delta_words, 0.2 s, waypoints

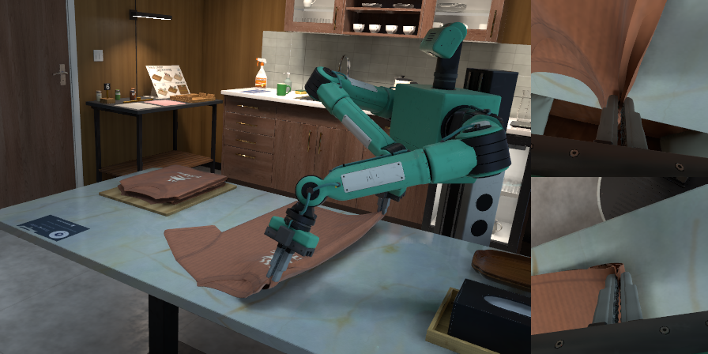R 416 508 1434, 5 94 34, 78 17 -60, 4. L 51 507 947, -35 91 -21, 78 17 -60, 5. Base. Camera 1338, 2 28 96, 100 -6 0

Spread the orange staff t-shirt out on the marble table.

R right 12 down 15 near 9 tipaway 1 tipleft 1 open 2 L right 13 down 15 near 10 tipaway 1 tipleft 1 close 5 B500500500
